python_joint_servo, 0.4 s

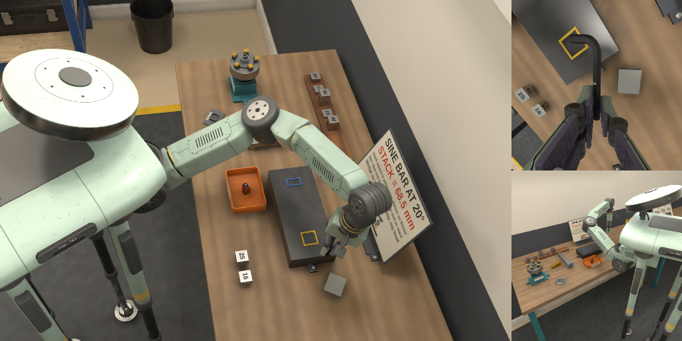R joints 14 115 84 79 60 108 54, 505 -427 163, -8 16 -98, 46 -87 -18, 7. Torso joints 606. Base. Camera -78 -749 1329, 40 43 -81, 78 -62 6
arm.servo_j([0.241, 2.002, 1.460, 1.385, 1.056, 1.894, 0.946])
arm.gripper.move(0.007)
torso.move(0.606)
base.move(0.000, 0.000, 0.000)

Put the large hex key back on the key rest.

arm.servo_j([0.626, 1.890, 1.691, 0.931, 1.061, 2.005, 1.055])
arm.gripper.move(0.000)
